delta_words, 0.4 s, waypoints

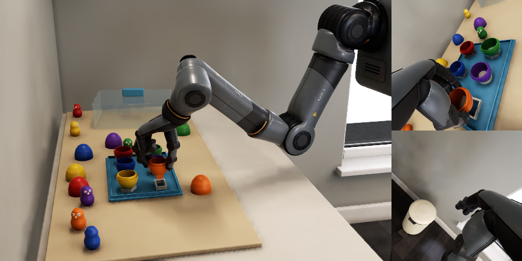R 608 396 1736, 0 100 0, -36 0 93, 96, tips 17 -13 122, 29 106 123, 6 107 125, -18 107 121. L -91 482 1105, 0 100 -1, 89 0 -46, 41, tips 16 -17 123, 26 -76 125, 6 -74 124, -13 -42 56. Base. Camera 1386, 0 34 94, 100 1 0

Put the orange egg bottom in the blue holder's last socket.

R right 0t500500500i500500500r500500500 L right 2 down 9 away 2 tipaway 1 cw 3 close 15t502475494i499515497m500513496r500500500 B500500500
